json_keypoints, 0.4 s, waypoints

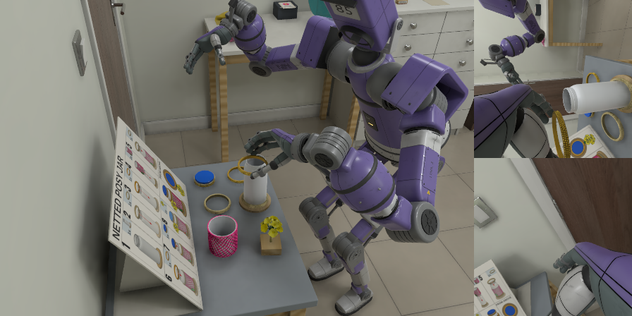R 473 -299 1062, 47 72 -51, 73 -64 -23, 96, tips 15 -12 123, 21 106 124, 4 106 125, -13 107 122. L 523 98 973, 71 -40 -58, 46 89 -5, 71, tips 15 -2 125, 21 -89 125, 4 -86 125, -12 -82 122. Camera 933 779 1588, -37 -70 -60, -88 47 0
{"right": {"points": [416.3, -385.7, 1123.6, 430.2, -262.1, 1075.6, 515.1, -336.5, 1049.0], "thumb": [14.9, -12.0, 123.1], "index": [21.1, 105.6, 124.2], "middle": [3.9, 106.3, 125.3], "ring": [-12.6, 106.7, 121.6]}, "left": {"points": [438.1, 146.0, 1042.8, 544.0, 138.5, 970.8, 502.5, 57.9, 975.3], "thumb": [14.6, -1.8, 124.7], "index": [20.7, -89.5, 125.0], "middle": [4.2, -85.6, 125.3], "ring": [-12.2, -82.2, 121.6]}}

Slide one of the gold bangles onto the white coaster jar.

{"right": {"points": [416.2, -385.7, 1123.6, 430.2, -262.2, 1075.6, 515.1, -336.6, 1049.0]}, "left": {"points": [398.7, 96.0, 1030.5, 500.6, 79.7, 959.1, 466.3, 14.7, 962.9], "thumb": [14.6, -8.8, 124.7], "index": [20.7, -85.5, 126.0], "middle": [4.2, -85.0, 125.3], "ring": [-12.2, -82.0, 121.6]}}
